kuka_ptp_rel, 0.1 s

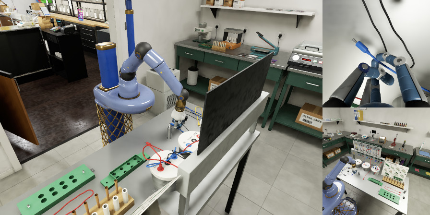R joints 21 45 31 105 -29 46 29, 489 19 17, -13 1 -99, 99 -7 -13, 13, tips 0 28 101, 10 2 144, -4 -2 140. Torso joints 581. Base. Camera 1103 -832 794, -56 65 -51, 75 66 2

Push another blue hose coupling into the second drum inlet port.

PTP_REL {A1 -0.12, A2 -0.04, A3 -0.05, A4 0.22, A5 -0.04, A6 -0.21, A7 0.18}
GRIP(0.0)
SET_thumb({thumb_x 0.0, thumb_y 0.0, thumb_z 1.2})
